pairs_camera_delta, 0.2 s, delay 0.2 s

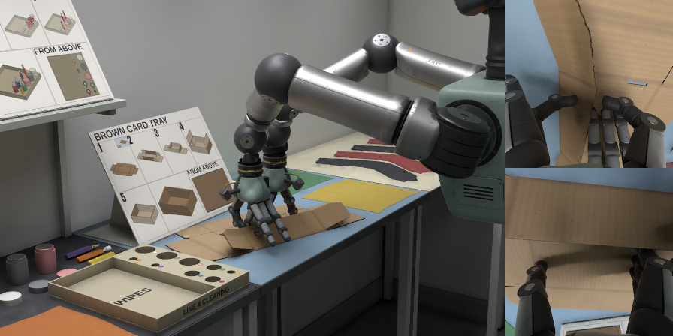R 56 136 2000, 0 97 25, -69 19 -70, 126, tips 0 -76 145, 23 74 146, 0 74 147, -23 74 147. L -4 156 1895, 0 97 26, -66 -19 72, 32, tips 0 28 129, 23 -101 130, 0 -23 129, -23 -101 130. Base. Camera 646, -1 -97 -25

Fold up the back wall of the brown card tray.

R: position x=+0 y=+6 z=+0 rotation rx=-0.2 ry=-0.4 rz=-0.6 grip=-9 thumb thumb_x=+0 thumb_y=+5 thumb_z=+2 index index_x=+0 index_y=-1 index_z=+0 middle middle_x=+0 middle_y=-1 middle_z=-1 ring ring_x=+0 ring_y=-2 ring_z=+0 | L: position x=-3 y=+9 z=+7 rotation rx=+0.2 ry=+0.3 rz=+0.6 grip=-3 thumb thumb_x=+0 thumb_y=+0 thumb_z=+0 index index_x=+0 index_y=-2 index_z=-1 middle middle_x=+0 middle_y=+3 middle_z=+7 ring ring_x=+0 ring_y=-2 ring_z=-1 | base forward=+0 left=+0 turn_left=+0.0
